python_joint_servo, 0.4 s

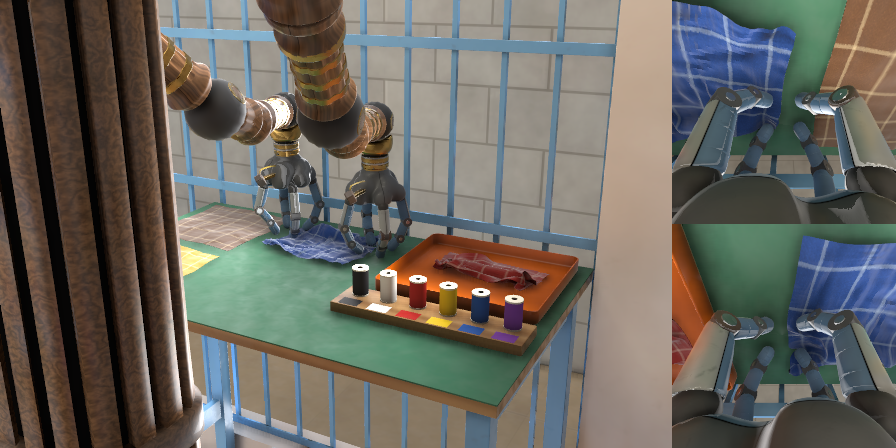R joints -27 43 13 40 -9 -82 -27, 776 35 -2, 1 0 -100, 70 72 1, 54, tips 0 -34 179, 37 0 179, -1 39 179, -36 0 179. L joints -23 44 58 56 -35 -83 -66, 787 275 0, 1 0 -100, -72 70 -1, 55, tips 0 35 179, 35 0 179, -1 -39 179, -35 0 179. Torso joints 515. Base. Camera -643 -751 618, 80 50 -33, 52 -85 -2
right.servo_j([-0.463, 0.758, 0.226, 0.701, -0.159, -1.433, -0.480])
right.gripper.move(0.054)
right.move_thumb(0.000, -0.034, 0.179)
right.move_index(0.037, 0.000, 0.179)
right.move_middle(-0.001, 0.039, 0.179)
right.move_ring(-0.036, 0.000, 0.179)
left.servo_j([-0.402, 0.759, 1.010, 0.973, -0.618, -1.451, -1.152])
left.gripper.move(0.055)
left.move_thumb(0.000, 0.035, 0.179)
left.move_index(0.035, 0.000, 0.179)
left.move_middle(-0.001, -0.039, 0.179)
left.move_ring(-0.035, 0.000, 0.179)
torso.move(0.515)
base.move(0.000, 0.000, 0.000)

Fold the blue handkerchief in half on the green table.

right.servo_j([-0.464, 0.770, 0.224, 0.676, -0.160, -1.429, -0.474])
right.gripper.move(0.040)
right.move_thumb(0.000, -0.026, 0.179)
right.move_index(0.029, 0.000, 0.179)
right.move_middle(0.000, 0.033, 0.179)
right.move_ring(-0.028, 0.000, 0.179)
left.servo_j([-0.402, 0.761, 1.006, 0.963, -0.624, -1.450, -1.144])
left.gripper.move(0.041)
left.move_thumb(0.000, 0.029, 0.179)
left.move_index(0.027, 0.000, 0.179)
left.move_middle(0.000, -0.031, 0.179)
left.move_ring(-0.027, 0.000, 0.179)
